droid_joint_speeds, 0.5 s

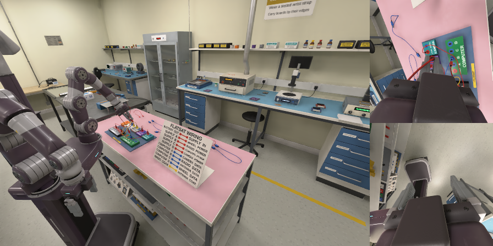R joints 19 -14 32 116 0 45 -19, 309 -273 217, 0 0 -100, 0 -100 0, 94. L joints 70 -5 17 130 -130 -36 -2, 253 430 230, 49 3 -87, -82 -33 -47, 11. Torso joints 750. Base. Camera 736 -660 773, -4 88 -47, 100 3 -3

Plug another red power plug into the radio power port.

[0.00, 0.00, 0.00, 0.00, 0.00, 0.00, 0.00, 0.00, 0.40, 0.45, -0.05, -0.27, 0.20, 0.09, 0.80, 1.00, 0.000, 0.000, 0.000, 0.000]
